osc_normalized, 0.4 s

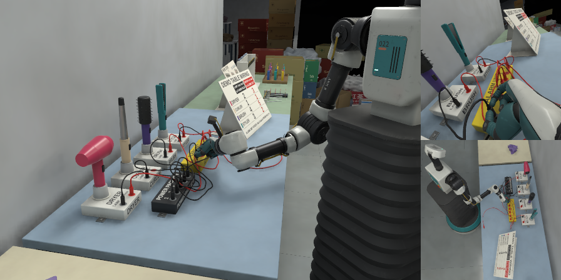R 401 -506 866, 60 -53 -59, -65 -76 2, 2, tips 18 34 107, 19 56 108, 7 45 63, -10 43 56, -22 42 51. Base. Camera 933 627 1379, -44 -83 -34, -88 47 0

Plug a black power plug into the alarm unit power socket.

[0.016, -0.017, -0.052, 0.000, 0.000, 0.000, 1.00, 0.000, 0.000, 0.000, 0.000, 0.000, 0.000, 0.000, 0.000, 0.000, 0.000, 0.000, 0.000, 0.000, 0.000, 0.000, 0.000, 0.000, 0.000]
